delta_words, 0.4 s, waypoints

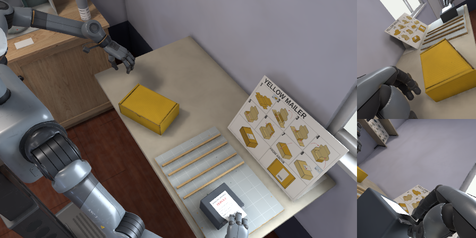R 192 1076 344, 17 68 71, 15 -73 66, 4, tips 17 37 124, 24 57 126, 6 57 125, -13 40 67. L -261 1024 1036, 9 100 -3, -95 9 31, 47, tips 16 -14 123, 26 -78 124, 6 -78 125, -15 -79 121. Base. Camera 2019, 0 81 59, 100 0 0

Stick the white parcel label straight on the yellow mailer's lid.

R down 1 tipaway 0 close 4t502519492i499485495m500488495r500500495 L right 0 close 1t500500500i500500500r500500500 B500500500
